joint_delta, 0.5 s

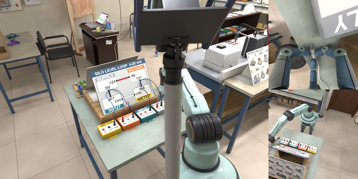R joints 25 66 52 4 56 -69, 588 -293 1, 0 0 -100, 74 67 0, 14, tips 0 -14 132, 11 7 132, -15 9 126. Torso joints 290. Base. Camera -372 534 907, 73 -42 -54, -52 -86 -2

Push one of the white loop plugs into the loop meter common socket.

R500482510498513502486t500504497i495497497m502498502 B500500500
